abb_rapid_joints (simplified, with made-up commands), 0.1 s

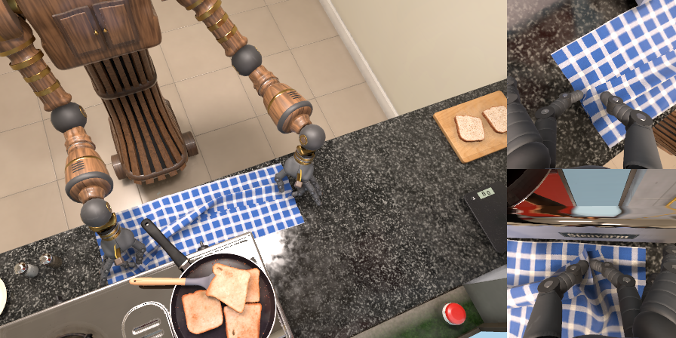R joints 26 -9 78 -3 -74 86, 709 -139 38, 49 10 -86, 12 -99 -5, 1, tips 0 -13 145, 23 100 131, 0 6 147, -23 96 135. L joints 31 26 67 43 -85 43, 668 395 50, 31 -30 -90, -62 -78 5, 25, tips 0 23 145, 23 -103 129, 0 -20 147, -23 -103 128. Torso joints 828. Camera 976 56 1257, -32 20 -93, 37 93 7
T_ROB_R: MoveAbsJ [26.3,-9.1,77.6,-3.2,-74.0,85.8], v10, fine, tool0;
T_ROB_R: g_MoveTo 0.9;
T_ROB_R: Set_thumb [0.0,-13.1,145.1];
T_ROB_R: Set_index [23.0,100.4,130.8];
T_ROB_R: Set_middle [0.0,5.5,146.8];
T_ROB_R: Set_ring [-23.0,96.3,134.6];
T_ROB_L: MoveAbsJ [30.9,26.0,66.9,43.3,-84.6,42.8], v10, fine, tool0;
T_ROB_L: g_MoveTo 25.4;
T_ROB_L: Set_thumb [0.0,22.7,145.2];
T_ROB_L: Set_index [23.0,-102.9,128.5];
T_ROB_L: Set_middle [0.0,-20.3,146.7];
T_ROB_L: Set_ring [-23.0,-103.0,128.5];
Set_torso [828.4];

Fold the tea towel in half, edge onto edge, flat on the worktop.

T_ROB_R: g_MoveTo 0.0;
T_ROB_R: Set_thumb [0.0,-12.1,144.8];
T_ROB_R: Set_index [23.0,99.9,131.3];
T_ROB_R: Set_middle [0.0,4.1,146.0];
T_ROB_R: Set_ring [-23.0,100.7,130.1];
T_ROB_L: MoveAbsJ [32.6,26.5,63.7,44.4,-85.9,38.0], v150, fine, tool0;
T_ROB_L: g_MoveTo 25.5;
T_ROB_L: Set_thumb [0.0,22.5,145.3];
T_ROB_L: Set_index [23.0,-102.3,128.4];
T_ROB_L: Set_middle [0.0,-20.8,146.8];
T_ROB_L: Set_ring [-23.0,-102.3,128.3];
